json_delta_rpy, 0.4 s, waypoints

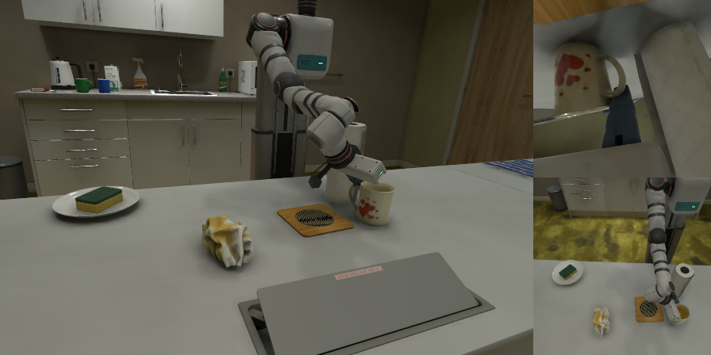R 503 -43 84, -15 69 -70, -98 -21 0, 0. Camera 1125 -567 346, -88 36 -32, 37 93 5

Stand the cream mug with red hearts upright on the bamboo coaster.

{"arm": {"position": {"x": 9.6, "y": -26.7, "z": -0.2}, "rotation": {"roll": -0.1, "pitch": -0.1, "yaw": -10.8}}}
